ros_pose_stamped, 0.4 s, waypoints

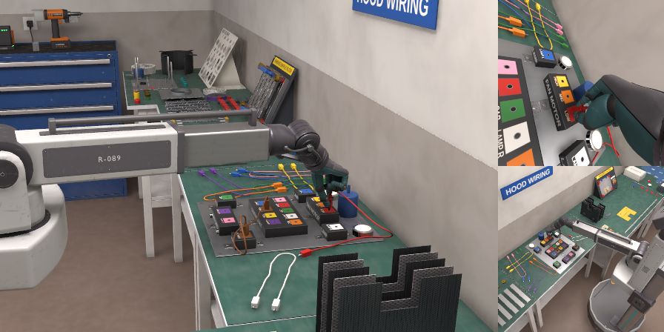R 780 242 65, 9 -5 -99, 74 68 3, 0, tips 12 41 122, 18 62 122, 7 33 70, -8 29 64, -17 31 57. Base. Camera 361 -1213 678, 14 94 -33, 99 -15 0
pose: {position: {x: 0.7799, y: 0.2418, z: 0.0647}, orientation: {x: 0.402, y: 0.914, z: -0.004, w: 0.051}}
gripper: {position: 0.0000}
thumb: {thumb_x: 0.0125, thumb_y: 0.0413, thumb_z: 0.1223}
index: {index_x: 0.0179, index_y: 0.0624, index_z: 0.1225}
middle: {middle_x: 0.0067, middle_y: 0.0330, middle_z: 0.0704}
ring: {ring_x: -0.0079, ring_y: 0.0285, ring_z: 0.0643}
little: {little_x: -0.0171, little_y: 0.0310, little_z: 0.0571}
base: {forward: 0.0000, left: 0.0000, turn_left: 0.000}

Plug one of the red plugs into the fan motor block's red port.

pose: {position: {x: 0.7792, y: 0.2412, z: 0.0598}, orientation: {x: 0.402, y: 0.914, z: -0.003, w: 0.050}}
gripper: {position: 0.0006}
thumb: {thumb_x: 0.0186, thumb_y: 0.0673, thumb_z: 0.1089}
index: {index_x: 0.0196, index_y: 0.0381, index_z: 0.1142}
middle: {middle_x: 0.0069, middle_y: 0.0326, middle_z: 0.0700}
ring: {ring_x: -0.0085, ring_y: 0.0287, ring_z: 0.0628}
little: {little_x: -0.0161, little_y: 0.0311, little_z: 0.0577}
